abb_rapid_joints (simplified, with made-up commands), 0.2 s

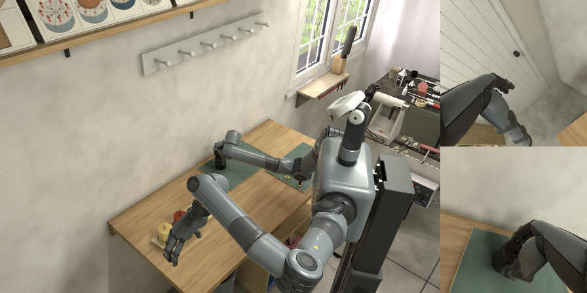R joints 13 22 1 89 -9 -81 57, 578 -451 944, 1 0 -100, 58 -82 1, 51, tips 16 13 123, 27 80 124, 6 80 124, -14 43 56. L joints 76 96 -58 113 -108 97 -92, 505 341 1231, 0 -1 -100, -56 -83 0, 96, tips 17 13 122, 29 -106 123, 6 -107 125, -18 -107 121. Torso joints 774. Camera 236 1042 2169, 18 -78 -60, -97 -24 2
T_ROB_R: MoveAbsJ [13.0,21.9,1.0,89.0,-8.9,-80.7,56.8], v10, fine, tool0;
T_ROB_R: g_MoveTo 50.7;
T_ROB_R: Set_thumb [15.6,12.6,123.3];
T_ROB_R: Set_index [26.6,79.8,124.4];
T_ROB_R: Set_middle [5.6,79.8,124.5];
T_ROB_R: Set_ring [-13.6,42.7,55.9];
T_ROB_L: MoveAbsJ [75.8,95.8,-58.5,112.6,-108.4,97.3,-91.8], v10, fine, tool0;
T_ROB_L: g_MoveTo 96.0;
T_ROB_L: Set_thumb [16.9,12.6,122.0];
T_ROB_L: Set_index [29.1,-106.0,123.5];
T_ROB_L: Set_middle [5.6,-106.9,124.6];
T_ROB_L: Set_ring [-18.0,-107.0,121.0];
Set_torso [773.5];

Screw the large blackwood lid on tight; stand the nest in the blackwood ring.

T_ROB_R: MoveAbsJ [22.6,16.4,2.2,75.7,-21.0,-93.5,80.4], v300, fine, tool0;
T_ROB_R: g_MoveTo 36.0;
T_ROB_R: Set_thumb [22.4,51.5,113.3];
T_ROB_R: Set_index [25.6,60.2,121.5];
T_ROB_R: Set_middle [4.6,60.9,119.5];
T_ROB_R: Set_ring [-13.4,42.3,56.3];
T_ROB_L: MoveAbsJ [75.9,95.3,-58.6,112.2,-108.7,97.5,-91.9], v10, fine, tool0;
